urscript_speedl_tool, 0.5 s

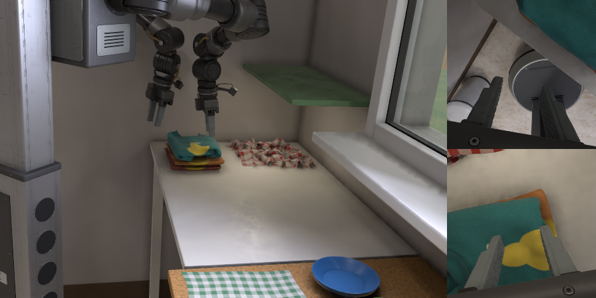R -3 512 1683, 13 99 2, 20 0 -98, 44. L -203 508 1737, -17 99 -4, 59 7 -81, 44. Base. Camera 1386, 3 32 95, 100 -8 0

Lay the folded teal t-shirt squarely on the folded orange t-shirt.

speedl(in_tool([-0.015, -0.020, 0.115, 0.00, 0.00, 0.00]), a=5) # right
rq_move(153) # right
speedl(in_tool([0.000, 0.000, 0.000, 0.00, 0.00, 0.00]), a=5) # left
rq_move(152) # left
set_base([0.000, 0.000, 0.000])
